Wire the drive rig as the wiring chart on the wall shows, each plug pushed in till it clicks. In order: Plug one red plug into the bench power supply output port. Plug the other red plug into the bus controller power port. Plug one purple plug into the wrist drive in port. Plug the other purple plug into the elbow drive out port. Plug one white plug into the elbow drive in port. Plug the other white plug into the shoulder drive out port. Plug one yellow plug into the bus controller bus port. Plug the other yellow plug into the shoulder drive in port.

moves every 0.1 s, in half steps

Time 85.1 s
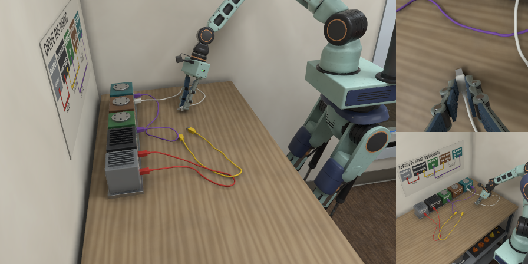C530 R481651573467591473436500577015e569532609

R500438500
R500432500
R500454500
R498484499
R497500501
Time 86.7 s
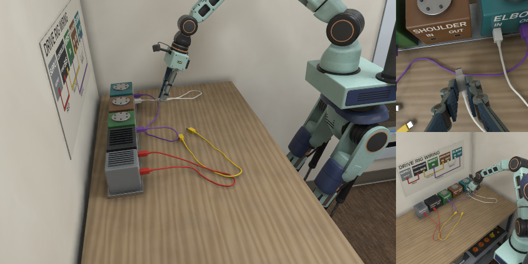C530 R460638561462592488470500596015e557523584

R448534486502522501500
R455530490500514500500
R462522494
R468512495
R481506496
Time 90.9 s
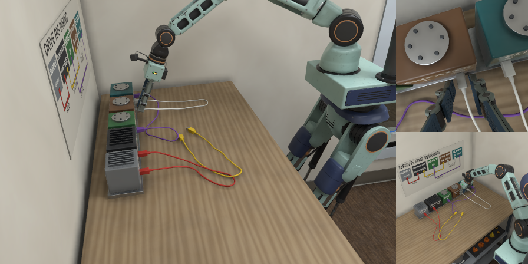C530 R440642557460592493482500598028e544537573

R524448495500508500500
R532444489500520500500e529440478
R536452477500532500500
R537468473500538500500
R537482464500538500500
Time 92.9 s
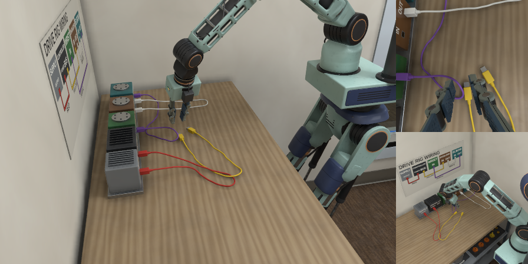C530 R478638517483591539592500540028e559524514

R527510465502530501500
R514504485501514498500
R504502498501504498500
hold
hold
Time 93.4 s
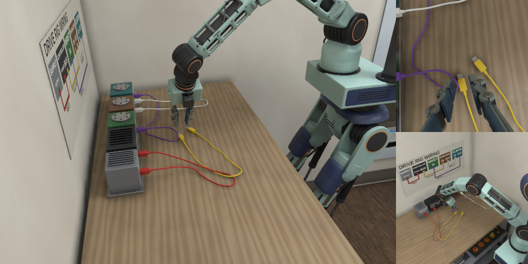C530 R481639514487590541595500530028e559528510

R503514488498498499495
R504530477497496501500
R503538474
R503538479500496500500
R501536487
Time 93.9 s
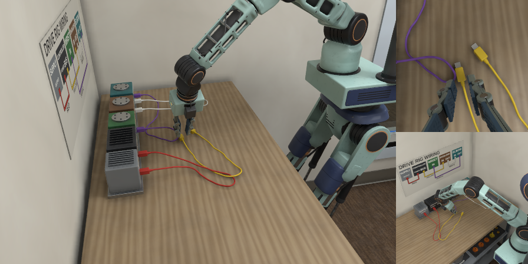C530 R482647509487591540594500533023e558532507

R501534494
R499528497
R500522500
R499512506
R497504512
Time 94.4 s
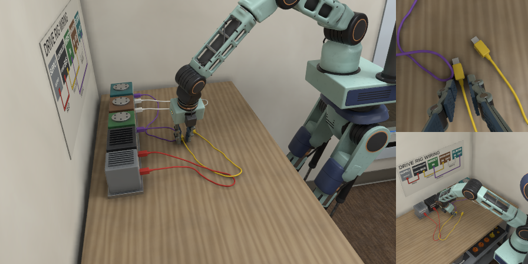C530 R481653509486591540594500533023e556536506

R493500519
R491500523
R491500523
R493500519
R496504511
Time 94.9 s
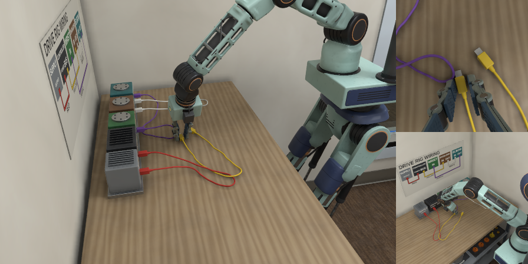C530 R479653514486591540594500533023e555535508

R498506503
R500508500
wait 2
R501504498
R502502497500500500490
R500502496500500500490
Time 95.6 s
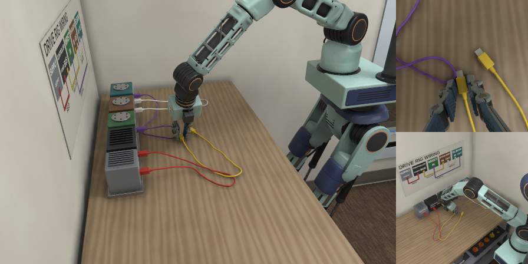C530 R480653514486591540594500533016e555535508

R502502497500500500480
hold
hold
hold
R500498500
R500482500
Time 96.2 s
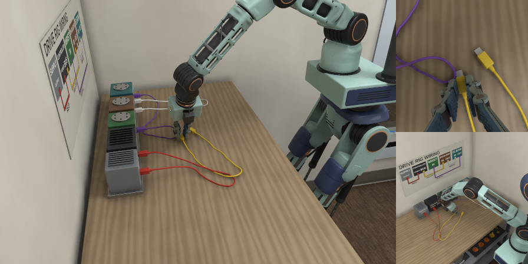C530 R480653514486591540594500533015e555535508

R498460499
R500438500
R500432500
R500454500500500500500
R497484501
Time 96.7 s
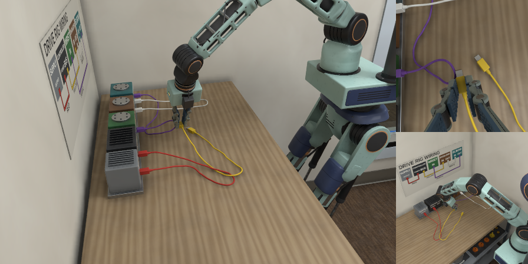C530 R480639514486591539594500533015e559527510

hold
hold
R496496491500484500500
R491492483500466500500
R489490480500460500500
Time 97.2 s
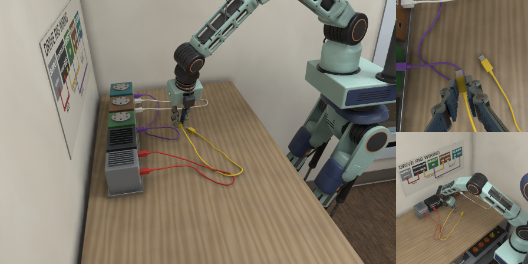C530 R478638512481591538590500545015e560526510

R489492480498462499500e506480517
R488494481498462499500e504480521
R487494479498460499500
R489494480498462499500
R487494479497462501500
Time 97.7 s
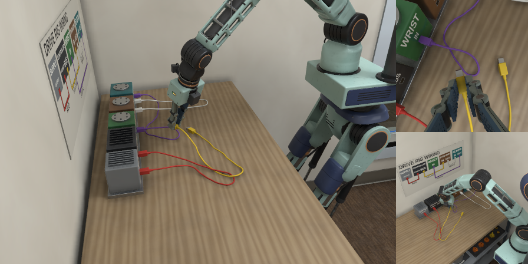C530 R475637507470591528568500574015e561521515

R489498480497462501500
R489498480500460500500
R488502477500460500500
R487504479500462500500
R488508481498462499500
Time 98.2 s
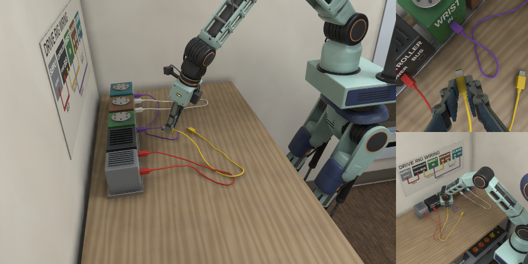C530 R472637501462591515537500593015e561519519

R486508485498462499500
R482510487498462499500
R484512488500462500500
R483514490500462500500
R481514493498462499500
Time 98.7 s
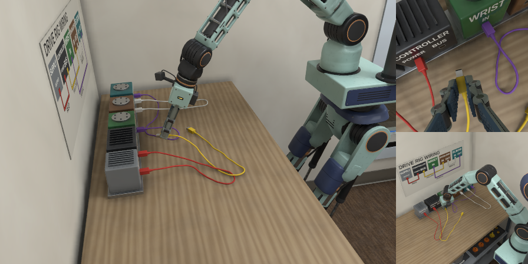C530 R467640497460592501501499600015e555520528

R475516495497466501500
R469520494497472501500
R464518491500484500500
R465514493
R477508496
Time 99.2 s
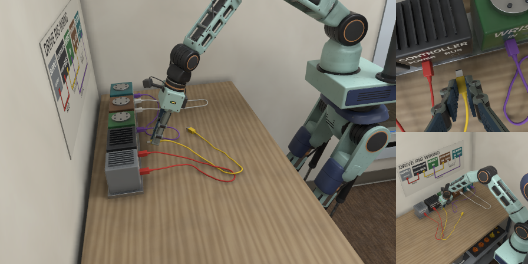C530 R459644496461592493481500598015e548528535

hold
hold
hold
R489496496
R480494495
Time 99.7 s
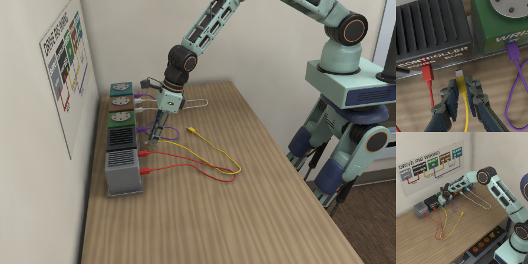C530 R457644495461592493481500598015e547530535

R480496495
R486500496
R488500497
R489500498
R489500498
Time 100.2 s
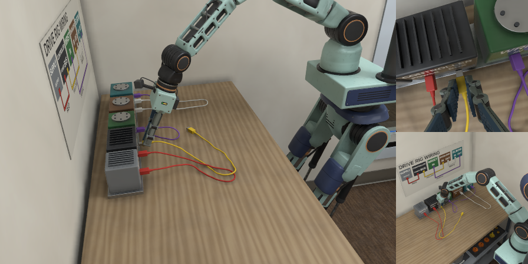C530 R453644494461592493481500598015e545533535

R489500498
hold
hold
hold
hold
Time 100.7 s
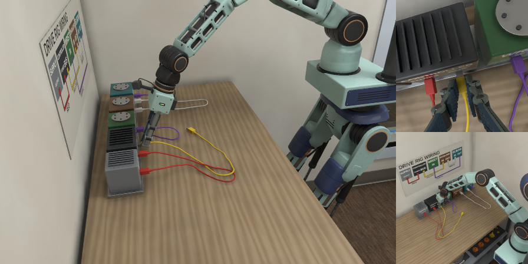C530 R452645494462592493481500598015e544534535

R490496497500500504500
R483496497
R477496496499500506500
R475496495
R475496495
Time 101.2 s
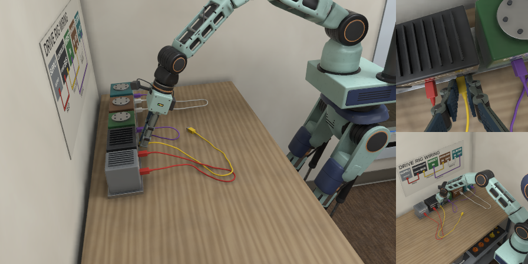C530 R451645494461592493481499598015e544536535

hold
hold
hold
R497494498499500502500
R504494500
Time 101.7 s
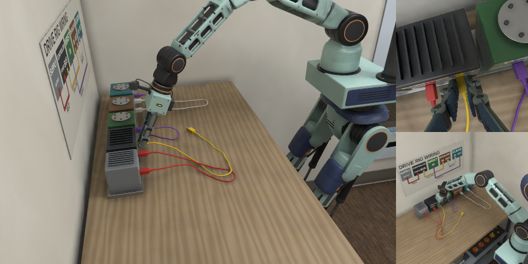C530 R450645494461592493481499598015e543536535

R506494501500500500500
R506494501
hold
hold
R506494501500500500513
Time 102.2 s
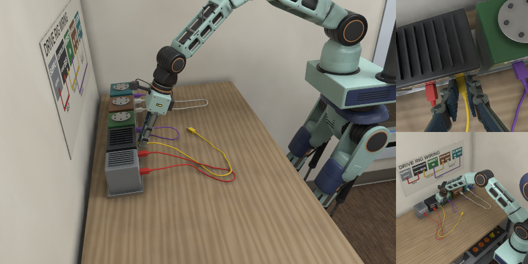C530 R450645494461592493481500598015e544536535

hold
hold
hold
R506490501
R514466504
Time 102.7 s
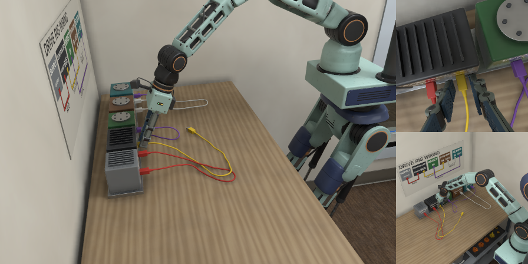C530 R451643494461592493481500598028e545534535

R523448509500506500500e522456513
R532446516500518500500
R537456524500530500500
R542470527500536500500
R544482532500538500500
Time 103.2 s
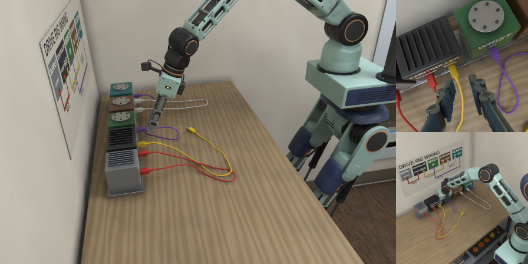C530 R460631499459591500501500600028e554520533

R544494535501536498500
R545504538501538498500
R544510540501538498500
R544512540502538501500
R544514540502538501500
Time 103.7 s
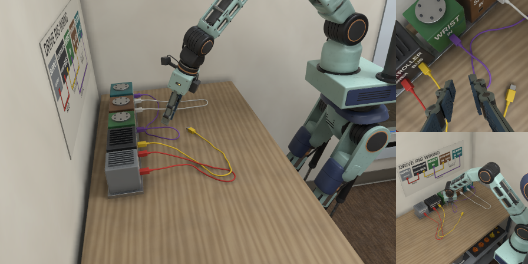C530 R472632509461591514535501594028e562514526

R543514537503538499500
R542514539501538498500
R542516539501538498500
R544514540502538501500
R544516540502538501500
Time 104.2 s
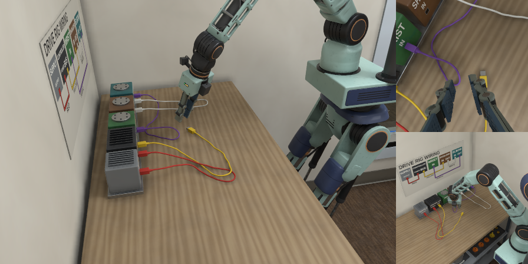C530 R483636519468591527566501575028e567512520

R545514538503538499500e505500491
R533512531501530498500e502502497
R515506514500514500500e501502498
hold
hold
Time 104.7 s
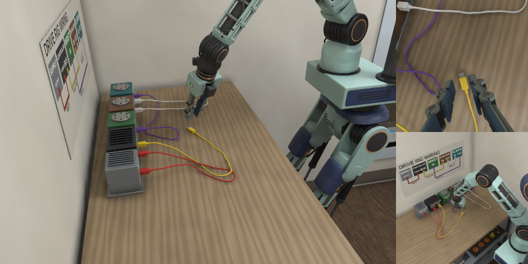C530 R490638525474591533580501560028e568512519

R500500500
R499510502
R497528501501498498500
R496544502
R496546502500496500500
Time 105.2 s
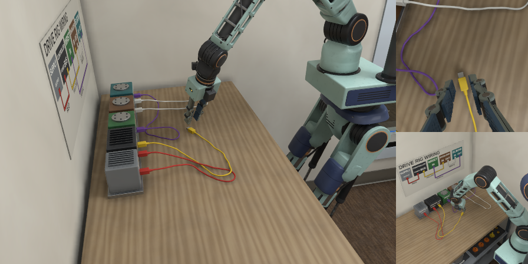C530 R490643526475591534579499561028e565515517

R499540502
R500536500500498500500
R500532500
R500526500
R500516500
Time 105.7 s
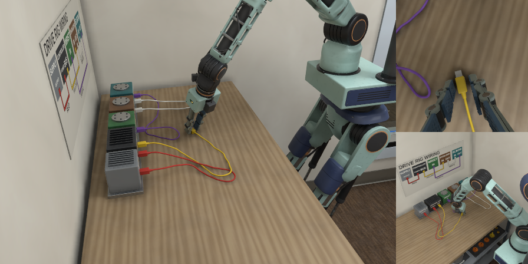C530 R489653526474591534578499562028e561521514

hold
hold
R503502499
R504500498500500500490
R504500498500500500490
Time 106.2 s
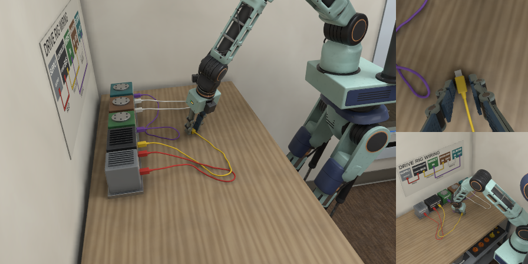C530 R490653526474590533578500562028e562521514

R501500498500500500472
hold
hold
hold
R500498500
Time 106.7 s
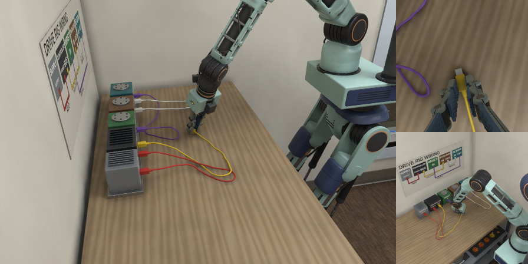C530 R490653525474590533578500562015e562521514

R500482500
R500460500
R500438500
R500432500
R500456500
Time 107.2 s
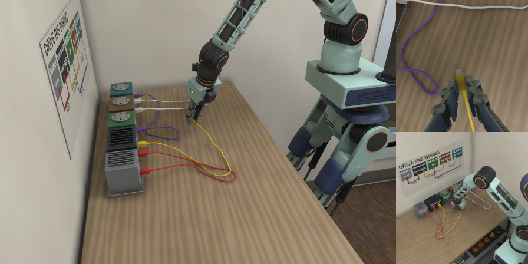C530 R490641525473591533578500562015e566514518

hold
R499500502501500498500
R498500499
hold
R497498501500498500500
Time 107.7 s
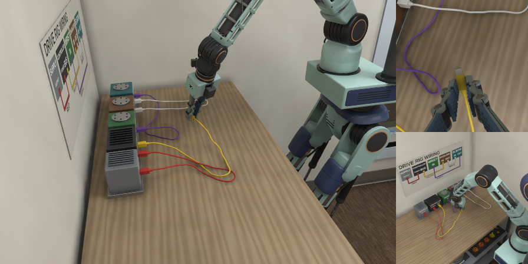C530 R490639525474591533578499562015e567513518

R483494513500484500500
R467488525499470502500
R460486530497462501500
R461486528498462499500
R460488530500464500500
